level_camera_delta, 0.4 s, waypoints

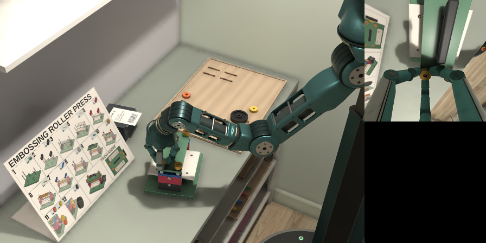R -53 1168 1171, 0 100 0, 82 0 -57, 20, tips 0 -19 150, 16 9 151, -16 9 151. Base. Camera 1303, 1 65 76, 100 -1 0

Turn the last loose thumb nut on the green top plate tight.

R500500500499580500484t500508497i486492493m514491492 B500500500
